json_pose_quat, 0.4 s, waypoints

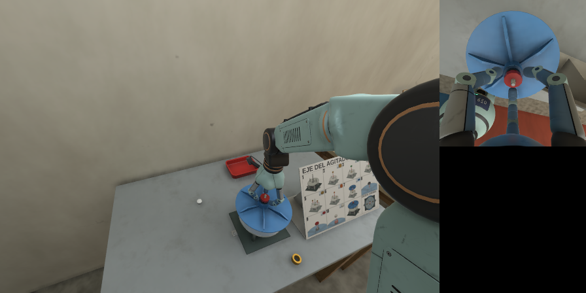R 420 -8 196, 1 0 -100, 6 -100 0, 43, tips 0 -29 146, 25 15 147, -26 15 146. Base. Camera 58 200 721, 79 -9 -61, -12 -99 0
{"arm": {"position": [0.420, -0.008, 0.196], "rotation": [0.001, 0.999, 0.032, 0.005], "gripper": 0.043, "thumb": [0.000, -0.029, 0.146], "index": [0.025, 0.015, 0.147], "middle": [-0.026, 0.015, 0.146]}, "base": [0.000, 0.000, 0.000]}

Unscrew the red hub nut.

{"arm": {"position": [0.420, -0.008, 0.197], "gripper": 0.033, "thumb": [0.000, -0.025, 0.146], "index": [0.021, 0.012, 0.147], "middle": [-0.023, 0.013, 0.146]}}
